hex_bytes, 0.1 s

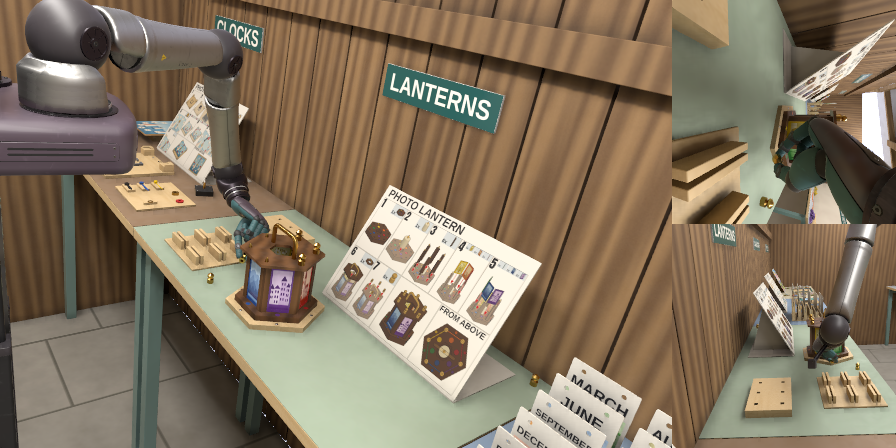R -127 597 1208, -14 74 -66, 96 -6 -27, 0, tips 14 35 123, 20 56 126, 7 44 68, -10 40 60, -20 37 57. Base. Camera 646, 6 37 93, 99 -16 0

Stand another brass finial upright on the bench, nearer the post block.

8298317E4803890808FFF800800800800800800800800800800800800800800800800800800
